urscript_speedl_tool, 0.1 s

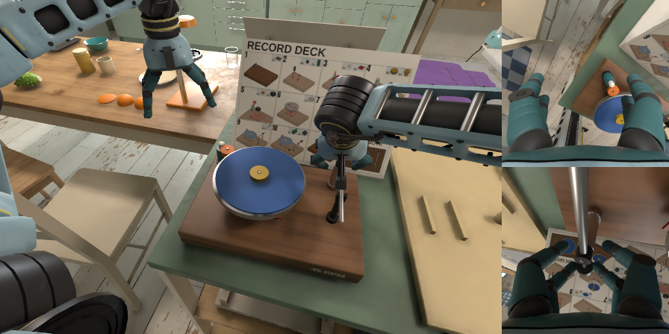R 194 371 388, 30 84 45, -95 21 24, 46, tips 19 -31 131, 19 31 131, -19 17 132, -19 -20 132. L -151 279 460, 0 100 0, 95 0 31, 112, tips 19 66 131, 19 -66 131, -19 -66 131, -19 66 131. Base. Camera 489, 0 72 70, 100 0 0

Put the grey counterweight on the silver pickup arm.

speedl(in_tool([0.042, 0.004, -0.025, 0.00, 0.00, 0.00]), a=5) # right
rq_move(150) # right
set_thumb([0.000, 0.000, 0.000]) # right
set_index([0.000, 0.000, 0.000]) # right
set_middle([0.000, 0.000, 0.000]) # right
set_ring([0.000, 0.000, 0.000]) # right
speedl(in_tool([0.000, 0.000, 0.000, 0.00, 0.00, 0.00]), a=5) # left
rq_move(0) # left
set_thumb([0.000, 0.000, 0.000]) # left
set_index([0.000, 0.000, 0.000]) # left
set_middle([0.000, 0.000, 0.000]) # left
set_ring([0.000, 0.000, 0.000]) # left
set_base([0.000, 0.000, 0.00])
